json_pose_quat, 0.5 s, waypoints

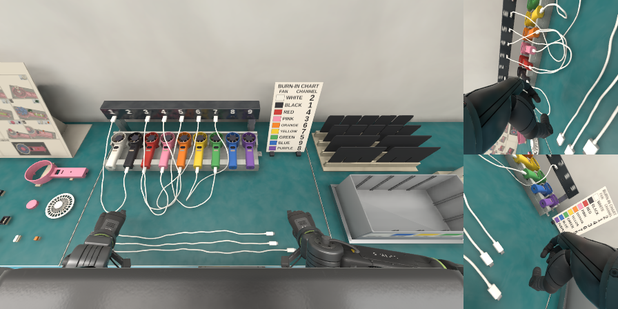R 258 -197 82, 3 -20 -98, 98 18 0, 12, tips 15 22 91, 14 56 92, 6 37 62, -8 34 55, -18 33 50. L 261 369 82, 9 52 -85, -99 17 0, 14, tips 14 -20 91, 14 -58 92, 5 -36 62, -8 -34 56, -18 -33 50. Base. Head 0 56. Camera 122 0 696, 56 0 -83, 0 -100 0
{"right": {"position": [0.258, -0.197, 0.082], "rotation": [0.079, 0.638, 0.763, -0.067], "gripper": 0.012, "thumb": [0.015, 0.022, 0.091], "index": [0.014, 0.056, 0.092], "middle": [0.006, 0.037, 0.062], "ring": [-0.008, 0.034, 0.055], "little": [-0.018, 0.033, 0.050]}, "left": {"position": [0.261, 0.369, 0.082], "rotation": [0.211, -0.619, 0.735, 0.178], "gripper": 0.014, "thumb": [0.014, -0.020, 0.091], "index": [0.014, -0.058, 0.092], "middle": [0.005, -0.036, 0.062], "ring": [-0.008, -0.034, 0.056], "little": [-0.018, -0.033, 0.050]}, "base": [0.000, 0.000, 0.000], "head": [0.000, 0.976]}

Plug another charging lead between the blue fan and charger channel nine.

{"right": {"position": [0.196, -0.198, 0.036], "rotation": [0.075, 0.694, 0.712, -0.072], "gripper": 0.011, "ring": [-0.008, 0.033, 0.054], "little": [-0.018, 0.033, 0.049]}, "left": {"position": [0.194, 0.413, 0.037], "rotation": [0.257, -0.657, 0.663, 0.250], "middle": [0.005, -0.036, 0.061], "ring": [-0.008, -0.034, 0.055]}, "head": [0.000, 0.975]}
